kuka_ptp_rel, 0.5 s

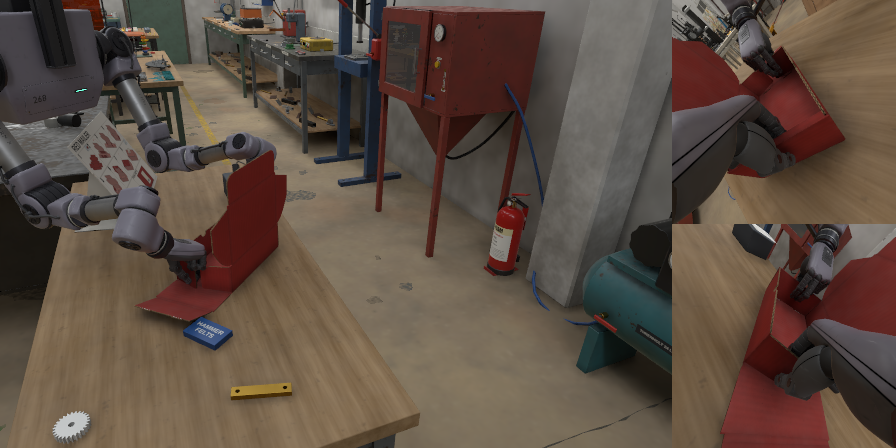R joints 22 -5 84 36 -93 -70, 533 -118 808, 4 9 -100, 22 97 9, 0, tips 14 39 123, 21 51 125, 5 51 124, -12 43 56, -28 40 50. L joints 25 -5 84 31 -97 -72, 544 136 825, 6 1 -100, -17 99 0, 6, tips 14 -34 125, 21 -53 124, 5 -56 123, -12 -43 53, -28 -40 51. Torso joints 456. Base. Camera 1231 -862 1447, -35 82 -45, 92 39 1

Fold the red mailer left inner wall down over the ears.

R: PTP_REL {A1 -0.16, A2 0.03, A3 0.19, A4 0.02, A5 -0.07, A6 0.03}
R: GRIP(0.4)
L: PTP_REL {A1 -0.17, A2 -0.05, A3 0.18, A4 -0.03, A5 -0.04, A6 0.03}
L: GRIP(0.0)
L: SET_thumb({thumb_x 0.0, thumb_y 2.0, thumb_z 0.9})
L: SET_index({index_x 0.0, index_y -1.4, index_z 0.8})
L: SET_middle({middle_x 0.0, middle_y -1.6, middle_z 1.4})
L: SET_ring({ring_x 0.0, ring_y 0.7, ring_z 2.0})
L: SET_little({little_x 0.0, little_y 0.5, little_z 1.1})
